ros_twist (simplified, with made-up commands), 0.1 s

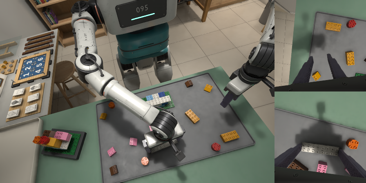R 588 -52 803, 0 0 -100, 12 -99 0, 128. L 504 263 882, 0 0 -100, 33 -94 0, 48. Base. Camera 718 -96 1470, -54 -1 -84, 21 97 -15

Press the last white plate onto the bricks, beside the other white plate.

right_twist: {linear: {x: 0.000, y: 0.000, z: 0.000}, angular: {x: 0.00, y: 0.00, z: 0.00}}
right_gripper: {position: 0.088}
left_twist: {linear: {x: 0.000, y: 0.000, z: 0.000}, angular: {x: 0.00, y: 0.00, z: 0.00}}
left_gripper: {position: 0.048}
cmd_vel: {linear: {x: 0.000, y: 0.000}, angular: {z: 0.00}}
